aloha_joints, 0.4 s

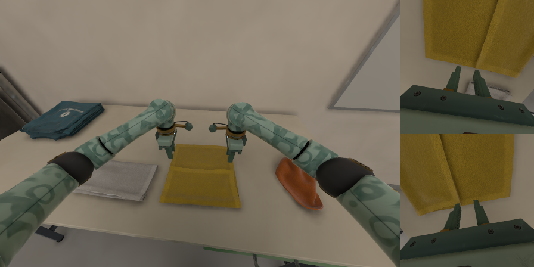R joints 78 13 -68 73 108 -123 2, 558 -70 896, -1 1 -100, 100 7 -1, 30. L joints 69 29 -56 87 111 -133 9, 545 184 899, 0 0 -100, -100 -7 0, 30. Torso joints 296. Base. Head 7 40. Camera 168 10 1341, 76 9 -64, 12 -99 0
[1.199, 0.498, -0.970, 1.512, 1.935, -2.322, 0.156, 0.27, 1.355, 0.232, -1.187, 1.275, 1.891, -2.139, 0.039, 0.27, 0.296, 0.000, 0.000, 0.000, 0.122, 0.699]

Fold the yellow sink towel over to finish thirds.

[1.198, 0.497, -0.967, 1.507, 1.931, -2.320, 0.151, 0.27, 1.355, 0.229, -1.187, 1.268, 1.888, -2.137, 0.035, 0.27, 0.296, 0.009, 0.001, 0.006, 0.125, 0.699]
